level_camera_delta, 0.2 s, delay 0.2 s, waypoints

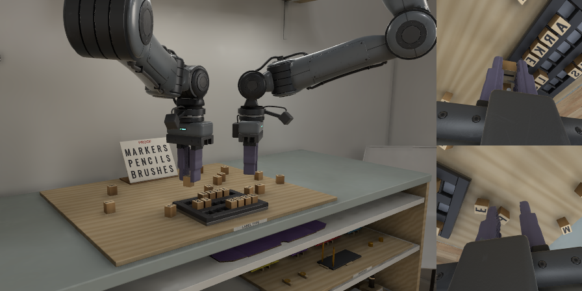R 83 228 966, 0 100 -1, 22 1 98, 29. L -63 220 859, 0 100 0, 86 0 -51, 19. Base. Camera 296, 0 17 98, 100 0 0

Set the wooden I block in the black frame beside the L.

R533509597501556500500 L552503461500539499490 B500500501
